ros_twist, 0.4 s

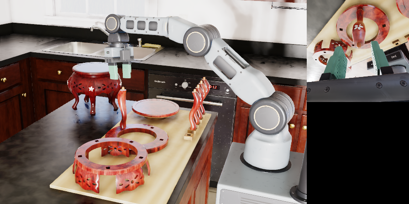R 608 -99 1142, -13 16 -98, -53 -85 -7, 46. Base. Camera 56 1137 1519, 30 -89 -33, -94 -33 2

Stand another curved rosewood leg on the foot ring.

twist: {linear: {x: -0.073, y: -0.025, z: 0.037}, angular: {x: -0.05, y: -0.03, z: -0.66}}
gripper: {position: 0.046}
cmd_vel: {linear: {x: 0.000, y: 0.000}, angular: {z: 0.000}}
